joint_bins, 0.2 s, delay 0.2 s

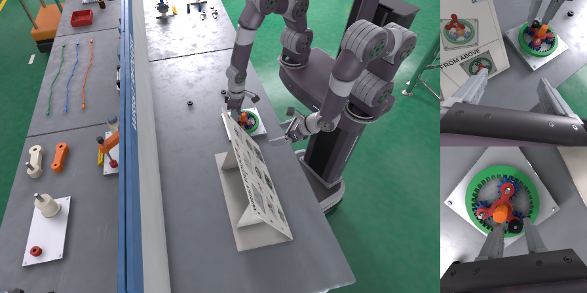R joints -4 20 33 111 1 15 53, 371 -167 67, 1 1 -100, 77 64 1, 37. L joints 0 -3 59 123 118 45 1, 315 49 113, 33 -62 -71, -88 -47 0, 90. Torso joints 701. Base. Camera 872 594 974, -30 -56 -77, -85 52 -4

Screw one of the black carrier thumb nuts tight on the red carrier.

129 128 128 128 133 129 43 101 128 128 128 128 128 128 128 244 128 128 128 128
